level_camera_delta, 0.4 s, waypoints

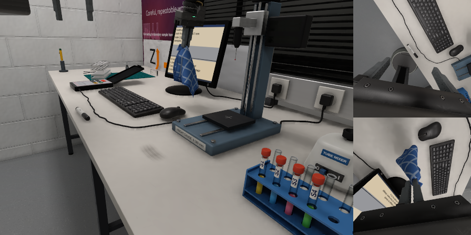R 37 33 928, -12 98 16, -82 0 -58, 7. L -355 -51 826, 0 100 0, 98 0 -22, 110. Camera 295, 1 35 94, 100 -2 0

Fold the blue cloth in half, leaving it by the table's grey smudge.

R500500500500500500501 L500500500
